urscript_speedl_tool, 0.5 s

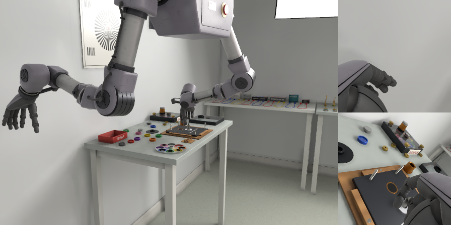R 84 361 1532, 1 100 -1, -3 1 100, 31, tips 16 15 109, 24 78 110, 5 43 75, -11 40 66, -27 38 60. L -521 244 996, 0 100 0, 83 0 -56, 96, tips 15 12 123, 26 -105 124, 5 -106 125, -16 -106 122, -40 -102 103. Base. Camera 434, 0 19 98, 100 0 0

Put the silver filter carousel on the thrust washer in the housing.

speedl(in_tool([0.065, -0.131, 0.008, 0.01, -0.01, -1.84]), a=5) # right
rq_move(174) # right
set_thumb([0.000, 0.000, 0.000]) # right
set_index([0.000, 0.000, 0.000]) # right
set_middle([0.000, 0.000, 0.000]) # right
set_ring([0.000, 0.000, 0.000]) # right
set_little([0.000, 0.000, 0.000]) # right
speedl(in_tool([0.000, 0.000, 0.000, 0.00, 0.00, 0.00]), a=5) # left
rq_move(0) # left
set_thumb([0.000, 0.000, 0.000]) # left
set_index([0.000, 0.000, 0.000]) # left
set_middle([0.000, 0.000, 0.000]) # left
set_ring([0.000, 0.000, 0.000]) # left
set_little([0.000, 0.000, 0.000]) # left
set_base([0.000, 0.000, 0.000])
